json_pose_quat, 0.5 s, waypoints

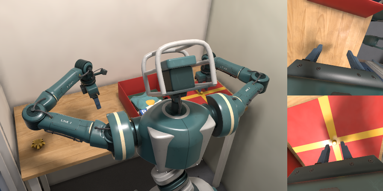R 477 -386 61, 1 0 -100, 9 -100 0, 35. L 400 249 172, 3 -18 -98, -99 -12 -1, 80. Base. Camera -678 357 1033, 75 -25 -61, -30 -95 2
{"right": {"position": [0.477, -0.386, 0.061], "rotation": [0.002, -0.999, -0.046, -0.006], "gripper": 0.035}, "left": {"position": [0.400, 0.249, 0.172], "rotation": [0.057, 0.746, -0.660, 0.069], "gripper": 0.080}, "base": [0.000, 0.000, 0.000]}

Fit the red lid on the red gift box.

{"right": {"position": [0.478, -0.385, 0.055], "rotation": [0.005, -0.999, -0.046, -0.004]}, "left": {"position": [0.385, 0.360, 0.159], "rotation": [0.033, 0.748, -0.662, 0.040], "gripper": 0.085}}
